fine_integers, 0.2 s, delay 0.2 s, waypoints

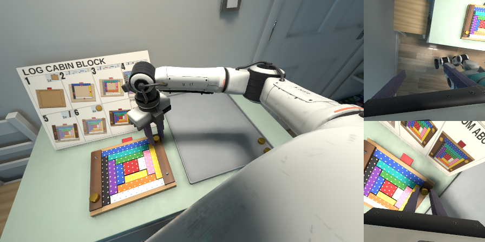R 474 -161 46, 0 0 -100, 21 -98 0, 34. L 260 402 307, 0 0 -100, 0 -100 0, 128. Base. Head -34 48. Camera 135 -44 523, 55 -38 -74, -56 -83 0
47415,-16058,4586,31202,3241,14,3401,25970,40207,30684,31408,37,30,12800,0,0,0,-5995,8370

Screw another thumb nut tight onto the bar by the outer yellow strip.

47405,-16082,4619,26824,16332,16,3501,26082,40170,30668,31408,38,30,12800,-3,5,1,-5979,8371
